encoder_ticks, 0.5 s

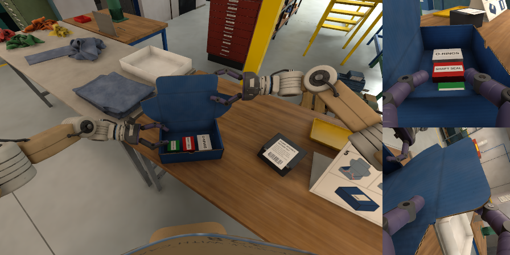R joints 55 38 -40 75 -53 26 71, 536 -136 242, 31 93 -20, 49 2 87, 54, tips 0 -35 146, 0 35 147. L joints 60 23 -81 47 -38 54 119, 466 55 80, -1 -97 -23, -100 2 0, 44, tips 0 30 146, 0 -30 147. Torso joints 521. Base. Head -6 50. Camera 95 -9 566, 64 -7 -77, -11 -99 0
2669,2482,1598,2906,1440,2338,2857,54,0,-35,146,0,35,147,2731,2309,1132,2585,1619,2663,3402,44,0,30,146,0,-30,147,521,0,0,2048,1979,2617

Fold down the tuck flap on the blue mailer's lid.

2681,2507,1552,2930,1486,2355,2654,54,0,-36,146,0,35,147,2725,2303,1124,2571,1626,2669,3395,44,0,30,146,0,-30,146,520,0,0,2048,1979,2617
